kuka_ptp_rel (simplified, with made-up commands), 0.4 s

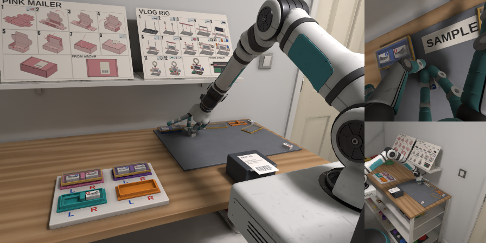R joints 4 52 82 49 17 116, 823 -4 40, 57 17 -80, -77 -22 -60, 7, tips 0 -12 147, 113 -37 129, 8 9 147, -6 8 145, -111 -36 131. Torso joints 701. Base. Camera -149 446 453, 87 -36 -34, -37 -93 4

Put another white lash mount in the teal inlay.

PTP_REL {A1 -1.63, A2 -1.92, A3 -0.54, A4 -26.92, A5 9.56, A6 27.01}
GRIP(10.4)
SET_ring({ring_x -0.6, ring_y 1.3, ring_z 1.1})
